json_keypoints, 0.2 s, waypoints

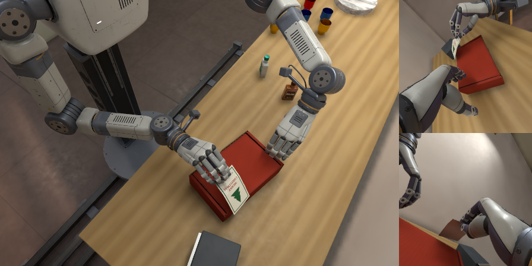R 588 -90 166, 89 -3 -45, 45 -2 89, 0, tips 15 39 123, 20 50 125, 4 53 125, -12 47 122, -28 49 109. L 637 118 124, -6 1 -100, -5 100 2, 86, tips 15 3 124, 21 -97 125, 4 -98 125, -12 -98 122, -28 -98 106. Base. Camera 705 -334 823, -33 39 -86, 76 65 0
{"right": {"points": [480.8, -86.7, 220.0, 583.2, -90.1, 156.8, 592.2, -90.5, 174.7], "thumb": [15.0, 39.3, 123.4], "index": [20.5, 49.7, 125.3], "middle": [3.8, 53.1, 124.6], "ring": [-12.2, 47.1, 121.7], "little": [-27.7, 49.0, 109.4]}, "left": {"points": [644.4, 116.6, 243.6, 634.8, 170.9, 124.7, 639.8, 65.4, 123.1], "thumb": [14.7, 3.3, 124.5], "index": [21.3, -96.9, 125.2], "middle": [4.0, -97.6, 125.3], "ring": [-12.3, -97.9, 121.6], "little": [-28.2, -97.8, 105.8]}, "base": [0.0, 0.0, 0.000]}

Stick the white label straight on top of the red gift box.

{"right": {"points": [463.1, -0.4, 218.2, 563.9, -18.0, 154.7, 572.8, -19.5, 172.5], "thumb": [16.4, 48.1, 120.3], "index": [20.2, 43.1, 122.3], "middle": [4.1, 52.0, 123.6], "ring": [-12.2, 46.9, 121.7], "little": [-27.7, 49.7, 109.4]}, "left": {"points": [643.4, 116.4, 243.6, 634.1, 169.9, 124.4, 639.6, 64.9, 123.2], "thumb": [14.8, 3.5, 124.4], "index": [21.2, -97.0, 125.2], "middle": [4.0, -97.4, 125.3], "ring": [-12.2, -97.1, 122.2], "little": [-28.2, -97.9, 105.8]}, "base": [0.0, 0.2, 0.000]}
